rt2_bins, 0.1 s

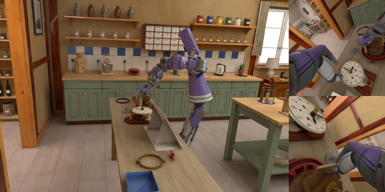R 500 157 156, 31 -20 -93, 66 75 6, 0, tips 16 36 124, 16 55 126, 6 45 63, -10 43 56. L 374 400 373, 0 0 -100, -96 26 0, 21, tips 15 -22 124, 15 -72 125, 6 -43 74, -10 -40 66. Base. Camera 167 2263 779, 14 -95 -27, -99 -16 5

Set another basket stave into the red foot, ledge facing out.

0 128 128 127 128 128 128 255 128 128 128 128 128 128 128 128 128 128 128 128 128 128 128 128 128 128 198 128 128 128 128 128 128 128 128 128 128 128 128 128 128 128
